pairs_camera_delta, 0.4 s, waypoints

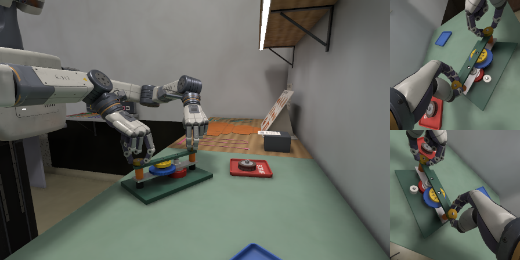R -158 81 600, 1 98 20, 97 4 -23, 21, tips 10 30 123, 24 66 125, 6 65 125, -10 43 56, -22 42 51. L -14 52 732, 0 98 20, -20 -20 96, 20, tips 20 -29 124, 23 -61 125, 6 -66 125, -10 -42 56, -22 -42 51. Base. Camera 1121, 0 -98 -20

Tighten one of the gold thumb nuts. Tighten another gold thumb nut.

R: position x=+1 y=-1 z=+2 rotation rx=+0.2 ry=+12.8 rz=+2.7 grip=-15 thumb thumb_x=+15 thumb_y=+21 thumb_z=-7 index index_x=-2 index_y=-10 index_z=-3 middle middle_x=+0 middle_y=-9 middle_z=-4 ring ring_x=+0 ring_y=-1 ring_z=+0 little little_x=+0 little_y=+0 little_z=+0 | L: position x=+3 y=-1 z=+2 rotation rx=+0.1 ry=+13.4 rz=+2.3 grip=-17 thumb thumb_x=-12 thumb_y=-19 thumb_z=-7 index index_x=-1 index_y=+7 index_z=-2 middle middle_x=+0 middle_y=+11 middle_z=-4 ring ring_x=-1 ring_y=-1 ring_z=-1 little little_x=+0 little_y=+0 little_z=+0
